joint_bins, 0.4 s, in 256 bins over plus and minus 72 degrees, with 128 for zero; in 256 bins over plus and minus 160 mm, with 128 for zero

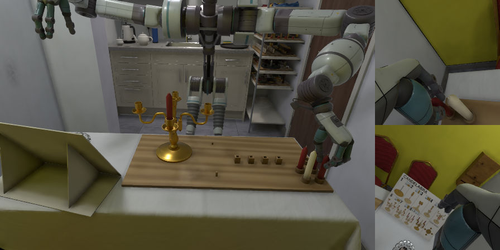R joints 32 97 14 114 89 -72 26, 605 -509 484, 0 0 -100, 100 0 0, 119, tips 21 -14 152, 30 130 154, 6 130 155. L joints 123 67 -122 107 44 -65 100, 713 473 104, 0 0 -100, -75 -67 0, 8, tips 22 -42 152, 34 -71 154, 8 -69 153. Torso joints 455. Base. Camera 1419 96 565, -88 -14 -46, -16 99 1

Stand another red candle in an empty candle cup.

128 128 128 128 128 128 128 255 128 128 128 128 128 128 128 128 128 131 130 130 130 130 125 125 0 127 127 128 128 129 128 128 129 129 128 128 128 128
